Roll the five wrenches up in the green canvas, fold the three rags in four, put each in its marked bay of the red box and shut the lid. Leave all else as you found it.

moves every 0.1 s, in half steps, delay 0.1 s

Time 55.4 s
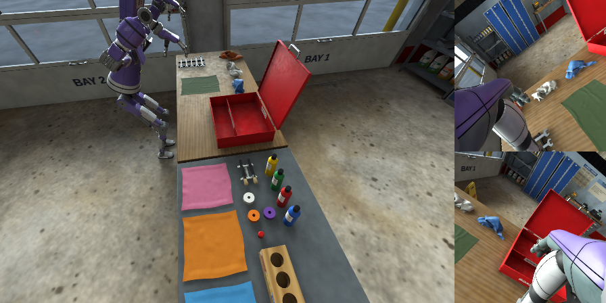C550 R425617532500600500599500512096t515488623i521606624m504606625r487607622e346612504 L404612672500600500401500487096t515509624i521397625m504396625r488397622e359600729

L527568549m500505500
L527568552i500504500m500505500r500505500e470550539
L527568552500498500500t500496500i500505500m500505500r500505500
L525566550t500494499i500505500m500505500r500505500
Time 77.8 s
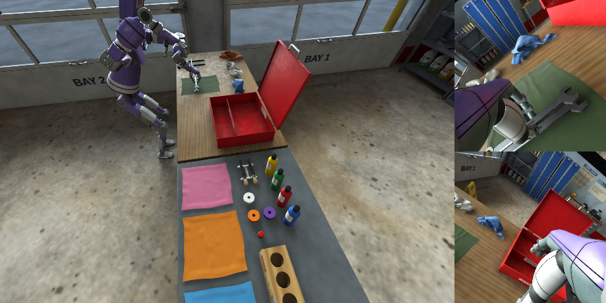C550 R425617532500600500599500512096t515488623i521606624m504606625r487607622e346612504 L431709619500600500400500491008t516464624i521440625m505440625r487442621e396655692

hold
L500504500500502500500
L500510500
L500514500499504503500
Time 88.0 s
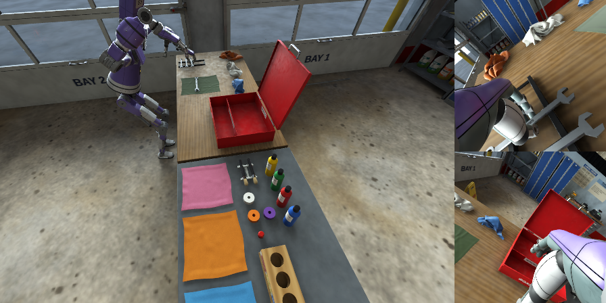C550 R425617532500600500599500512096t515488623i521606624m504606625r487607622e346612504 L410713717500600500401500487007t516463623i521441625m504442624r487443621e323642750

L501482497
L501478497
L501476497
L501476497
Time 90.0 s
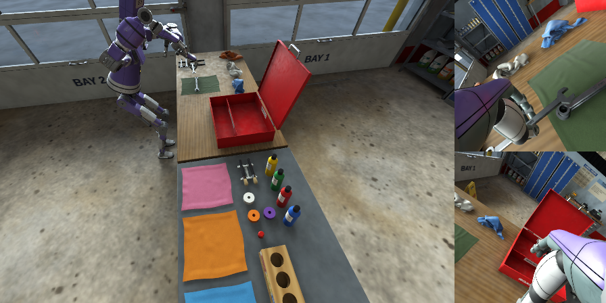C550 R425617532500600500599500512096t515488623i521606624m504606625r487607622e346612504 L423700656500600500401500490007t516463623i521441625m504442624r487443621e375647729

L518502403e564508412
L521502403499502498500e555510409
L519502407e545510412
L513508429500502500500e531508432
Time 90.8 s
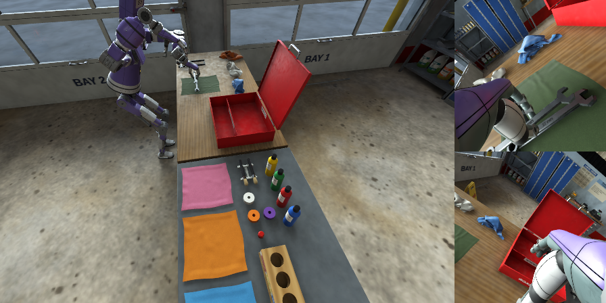C550 R425617532500600500599500512096t515488623i521606624m504606625r487607622e346612504 L429704624499600500400499491007t516463623i521441625m504442624r487443621e395651698

L506516468
L502510480
hold
L501500502
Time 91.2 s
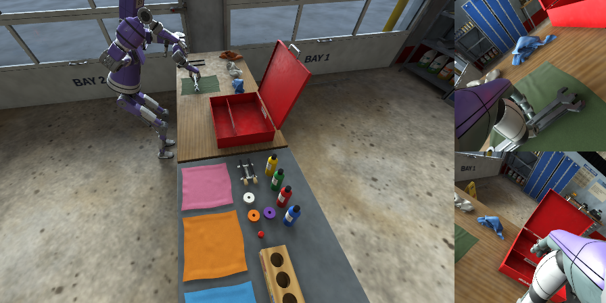C550 R425617532500600500599500512096t515488623i521606624m504606625r487607622e346612504 L431707619500600500400500491007t516463623i521441625m504442624r487443621e396654692

hold
hold
hold
L500504500500502500500
L500510500500506500500
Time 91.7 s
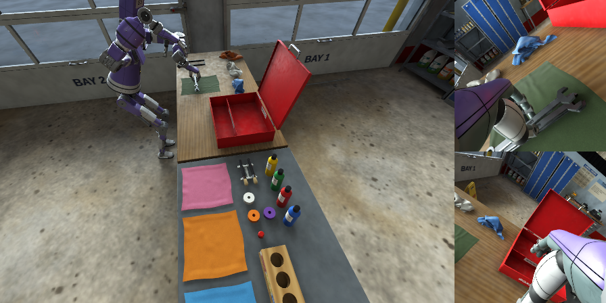C550 R425617532500600500599500512096t515488623i521606624m504606625r487607622e346612504 L431707619500600500400500492007t516463623i521441625m504442624r487443621e396654692

L500514500500506500500t499485495i499511496r501501500
L500514500500506500500
L500508500
hold
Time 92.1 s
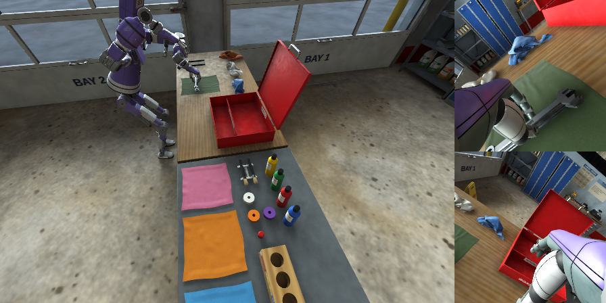C550 R425617532500600500599500512096t515488623i521606624m504606625r487607622e346612504 L431710619500600500400500496007t515464623i520442625m504441624r488443622e396655693

hold
L500500500
L500502500
L500504500
hold
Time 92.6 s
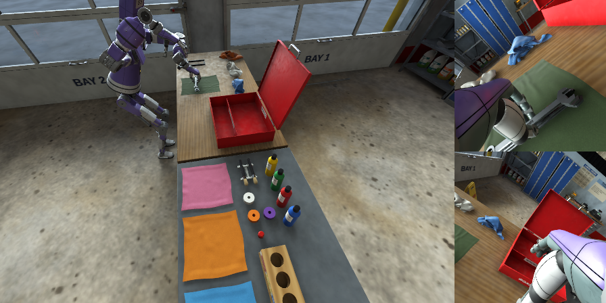C550 R425617532500600500599500512096t515488623i521606624m504606625r487607622e346612504 L431710619500600500400500496007t515464624i520442625m504441624r488443622e395655693

L499502498
L500504500
L500504500
L500500500
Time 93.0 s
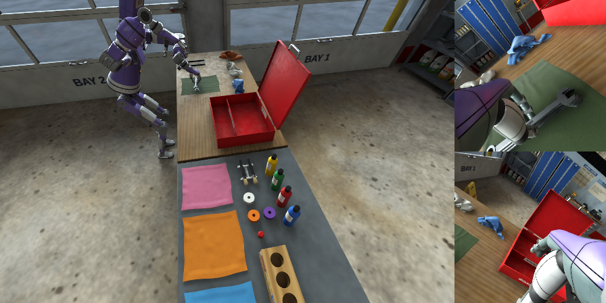C550 R425617532500600500599500512096t515488623i521606624m504606625r487607622e346612504 L431711619500600500400500496007t515464624i520442625m504441624r488443622e395656693

hold
hold
hold
Lt501484494r500503499
hold
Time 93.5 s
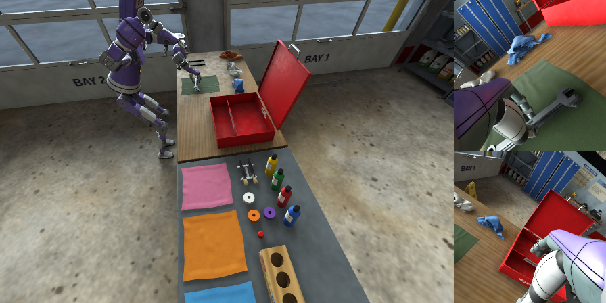C550 R425617532500600500599500512096t515488623i521606624m504606625r487607622e346612504 L431711619500600500400500496007t515464624i520442625m504441624r488442622e395656693

Lt501489496i500507498m500502500r500502499
Lt500497499i500502499m500501500r501500500
Lt500501500i500499500m500499500r500499500
Lt500501500m500498500r500498500
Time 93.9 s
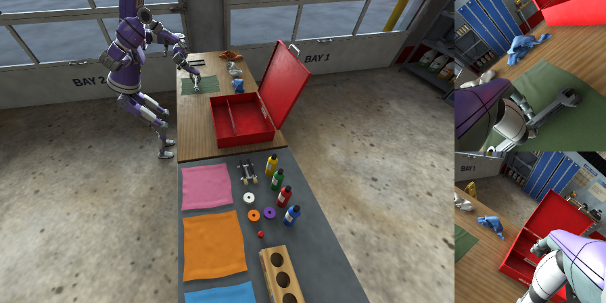C550 R425617532500600500599500512096t515488623i521606624m504606625r487607622e346612504 L431711619500600500400500496007t515464624i520442625m504442624r488443622e395656693

Lt500501500i500498500m500498500r500498500
Lr500498500
Lt500502500i500497500m500498500r500497500
Li500497500m500498500r500497500
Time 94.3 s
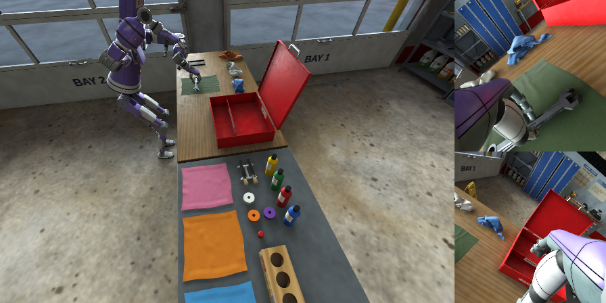C550 R425617532500600500599500512096t515488623i521606624m504606625r487607622e346612504 L431711619500600500400500496012t515467624i520440625m504439624r488440622e395656693

Lt500503500m500498500r500496500
Lt500503500i500498500m500498500r500496500
Lt500504501i501496501m500496501r500495500
Lt500504501i501495501m500495501r500496500
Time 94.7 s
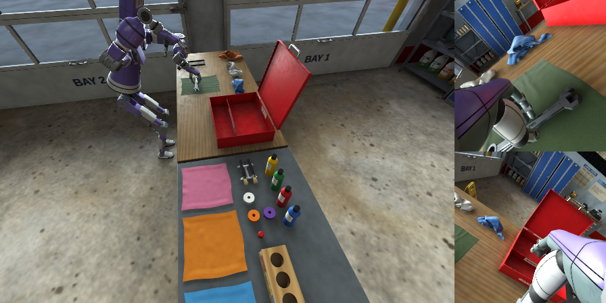C550 R425617532500600500599500512096t515488623i521606624m504606625r487607622e346612504 L431711619500600500400500496017t515470624i520437625m504437624r488436622e395656693

hold
Lt501502500
hold
hold
L500498500t500501500i500499500m500499500r500499500
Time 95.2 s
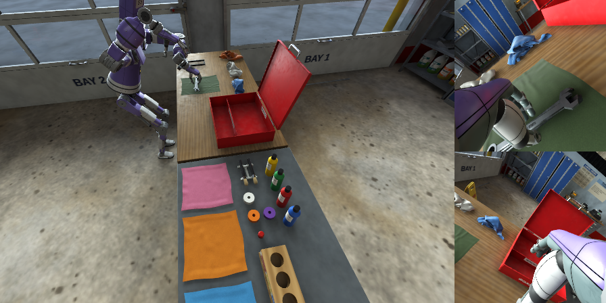C550 R425617532500600500599500512096t515488623i521606624m504606625r487607622e346612504 L431711619500600500400500496027t515474625i521432625m504432625r488432622e395656693

L499486503
L499474503t500501500i500499500m500499500r500498500
L499470503
L500472507502500499500
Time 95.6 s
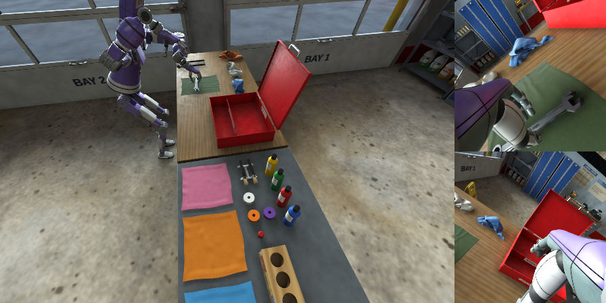C550 R425617532500600500599500512096t515488623i521606624m504606625r487607622e346612504 L431707619500600500400500496028t515475625i521431626m504431625r488430622e396655694

L498470527502496499500
L496466547500490500500
L494468555500488500500e489478544
L495470550500490500500
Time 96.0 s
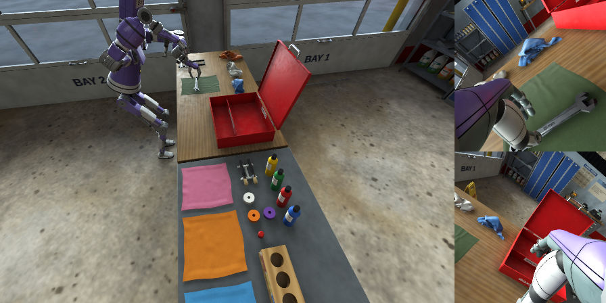C550 R425617532500600500599500512096t515488623i521606624m504606625r487607622e346612504 L430700626500600500400500491029t515475625i521431626m504431625r488430622e395652698

L497482530
hold
hold
hold
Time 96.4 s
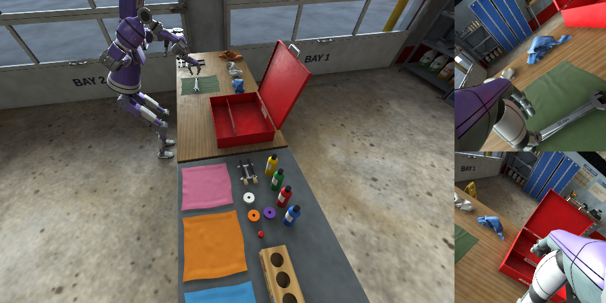C550 R425617532500600500599500512096t515488623i521606624m504606625r487607622e346612504 L429697632501600500401501488029t515475625i521431626m504431625r488430622e393649704

L486502534
L471502571500498500500
L465502584e454494579
L465502584
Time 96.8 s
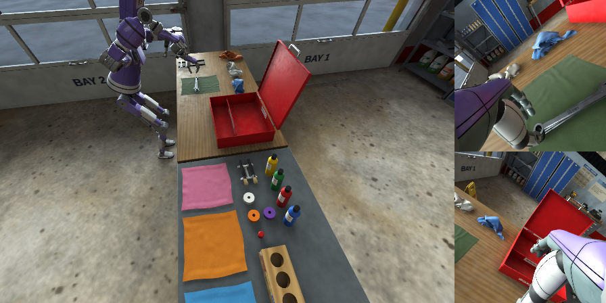C550 R425617532500600500599500512096t515488623i521606624m504606625r487607622e346612504 L425697641501600500401501487029t515475625i521431626m504431625r488430622e389649711

L466502583
L467504581
L465502582
L465502584e417486568
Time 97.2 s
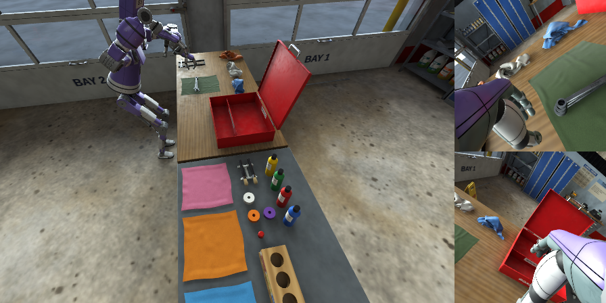C550 R425617532500600500599500512096t515488623i521606624m504606625r487607622e346612504 L417698660501600500401501487029t515475625i521431626m504431625r488430622e376648728

L466502583e409482566
L467502581e404484558
L467502581
L471502576
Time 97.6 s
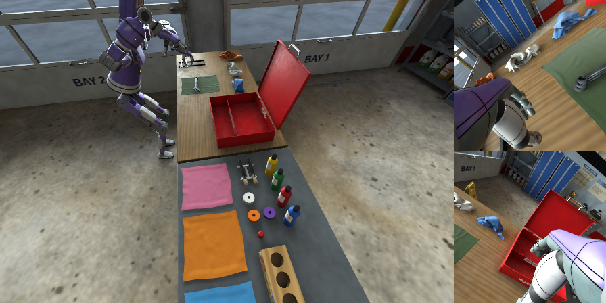C550 R425617532500600500599500512096t515488623i521606624m504606625r487607622e346612504 L409698678501600500401501487029t515475625i521431626m504431625r488430622e355645743

L483502550
L494502518
hold
L502500499
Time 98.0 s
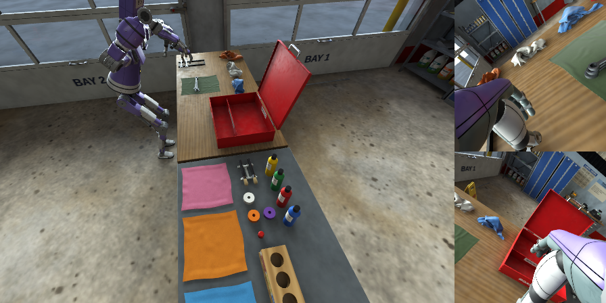C550 R425617532500600500599500512096t515488623i521606624m504606625r487607622e346612504 L406699686501600500401501487029t515475625i521431626m504431625r488430622e341643748

hold
hold
Lt500496500i500503500m500503500r500503500
Lt500494500i500506500m500505500r500505500
Lt500494500m500506500r500505500
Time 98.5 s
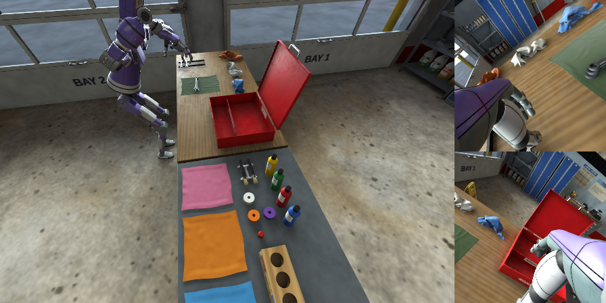C550 R425617532500600500599500512096t515488623i521606624m504606625r487607622e346612504 L406698686500600500401500487025t515473625i521433626m504433626r488431622e341643748

Lt500498500i500501500m500501500r500505500
Lt500493498i500504499m500502499
Lt500499500i500502500m500502500
Lt500496499i500503500m500502500r500505500
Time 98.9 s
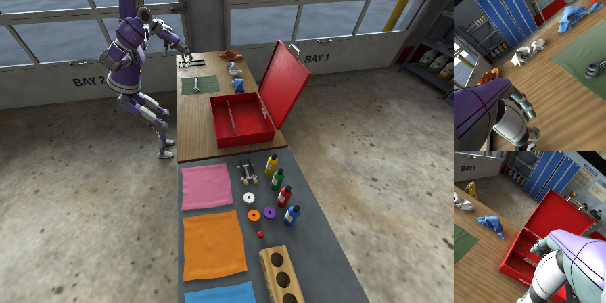C550 R425617532500600500599500512096t515488623i521606624m504606625r487607622e346612504 L406698686500600500401500487014t515467624i521438625m504437625r488437622e341643748

Lt500501500r500503500
Lt500497500i500505500m500505500r500506500
Li500505500r500506500
Li500505500m500505500
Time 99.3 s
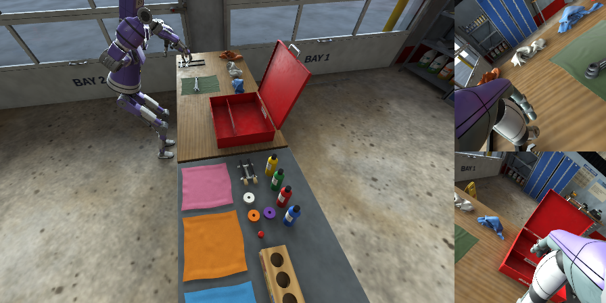C550 R425617532500600500599500512096t515488623i521606624m504606625r487607622e346612504 L406698686500600500401500487009t515465624i521441626m504440625r488443622e341643748

Lt500497500i500506500m500505500r500505500
Lt500496500i500505500m500505500
Li500505500m500506500
Lt500496500
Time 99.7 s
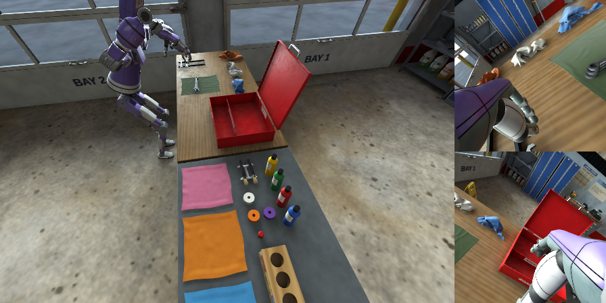C550 R425617532500600500599500512096t515488623i521606624m504606625r487607622e346612504 L406698686500600500401500487000t515461624i521448626m504447626r488448622e341643748

Lt500496500
Lt500495498i500504498m501502499
Lt501488496i499508497m501503498
Lt500495498i500504498m500501499
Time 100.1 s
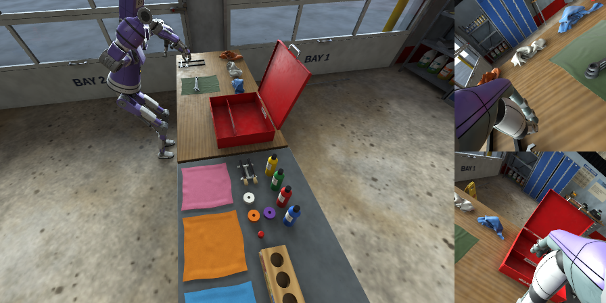C550 R425617532500600500599500512096t515488623i521606624m504606625r487607622e346612504 L406698686500600500401500487000t515459624i521449626m504450625r488449622e341643748

Lt500497499i500503499
R500502500 L500502500
Re498498497 Le502492499
R500502500e497494495 L500502500499500503500e501484497
Re496490493 Le501480497
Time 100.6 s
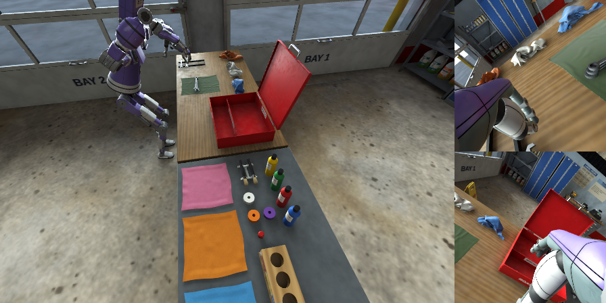C550 R425617532500600500599500512096t515488623i521606624m504606625r487607622e345612503 L406698686500600500401500487000t515459624i522449626m504451625r488449622e341643748

R503506501e496490493 Le500478496
Re495488491 Le500474496
Re493486492 L498504501e500472493
Re491482494 Le500470493
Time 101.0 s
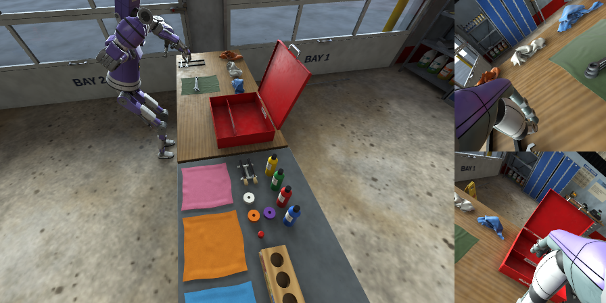C550 R425617532500600500599500512096t515488623i521606624m504606625r487607622e344609502 L406699686499600500401499487000t515459624i522449626m504451625r488449622e341638747

Re489480493 Le499470491
Re487476494 Le501468490
R500502500e485474495 L499502498e501470490
Re485470495 L500500500i499503499e498472489
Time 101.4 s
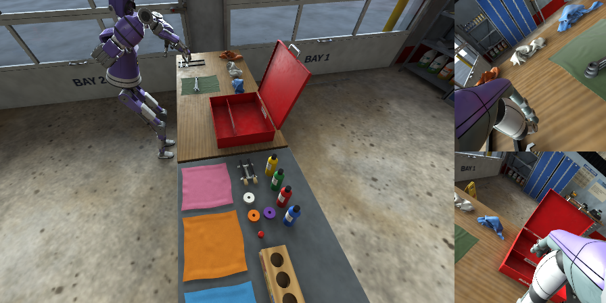C550 R425617532500600500599500512096t515488623i521606624m504606625r487607622e342605500 L406699687499600500401499487000t515459624i522449626m504451625r488449622e342631745

R500498500e484466496 L500498500e497472488
Re485470498 L500500500e498476489
R500500500e488478500 L500500500e498484492
Re491484501 L500496500t501496499e498488497
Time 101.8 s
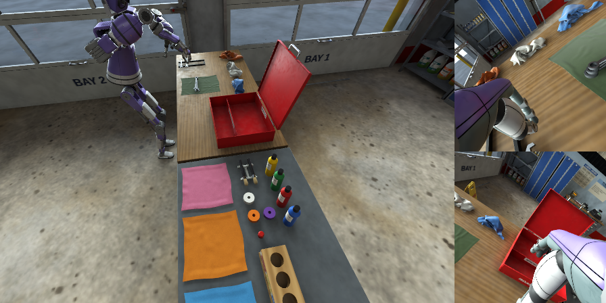C550 R425617532500600500599500512096t515488623i521606624m504606625r487607622e338598500 L406699686499600500401499487000t515459624i521449626m504451625r488449622e341625742

Le499494498
hold
L502496499501500497500
hold
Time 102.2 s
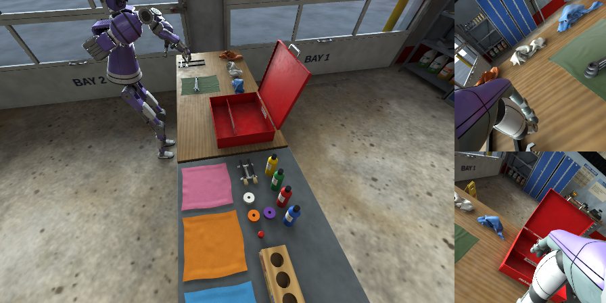C550 R425617532500600500599500512096t515488623i521606624m504606625r487607622e337595500 L406699686499600500401499487000t515459624i521449626m504451625r488449622e341623742

hold
L485498537
L470498574t501497499i500503499m500499500
L465498584t500503500i500496500m500494501r500495500
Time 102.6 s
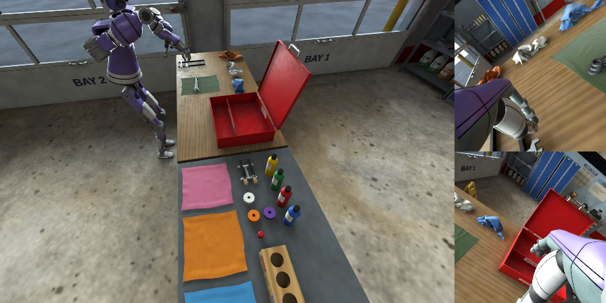C550 R425617532500600500599500512096t515488623i521606624m504606625r487607622e337595500 L404699692500600500401500487000t515459624i521449626m504451625r488449622e338623743

L465502582t500512500i500487500m500489500r500486500
L478516567t500517501i501483500m500486500r500481501
L492530552t500513500i500486499m500486500r500487500
L498536543t500507500i500493500
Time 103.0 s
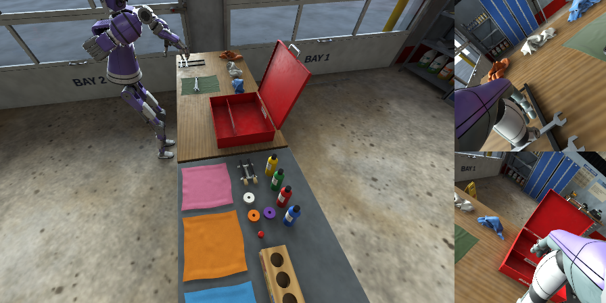C550 R425617532500600500599500512096t515488623i521606624m504606625r487607622e337595500 L398701708500600500401500487020t515472625i522435626m504438625r488433623e322619748

L496536540
L498528527
L499522510
L500518500
